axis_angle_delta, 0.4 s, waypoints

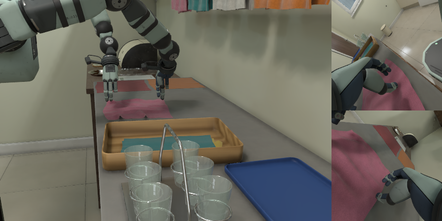R 550 30 50, 0 -1 -100, 12 99 -1, 30, tips 12 18 104, 20 61 106, 5 60 105, -8 34 56. L 357 56 52, 0 -1 -100, 11 99 -1, 30, tips 13 -18 104, 20 -61 105, 5 -60 105, -8 -34 56. Base. Camera 236 -1071 342, 28 92 -29, 96 -29 0

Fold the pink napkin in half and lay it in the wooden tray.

right position: 0.3 -0.1 -3.7; rotation: 0.35 0.00 0.94 1.0; gripper: 3.0; thumb: 0.1 -0.1 0.0; index: 0.0 0.0 0.0; middle: 0.0 0.0 0.0; ring: 0.0 0.0 -0.1
left position: -0.1 -0.3 -3.8; rotation: -0.28 0.96 -0.10 0.2; gripper: 3.0; thumb: 0.0 0.0 0.0; index: 0.0 0.0 0.0; middle: 0.0 0.0 0.0; ring: 0.1 0.0 0.0
base: 0.0 0.0 0.0
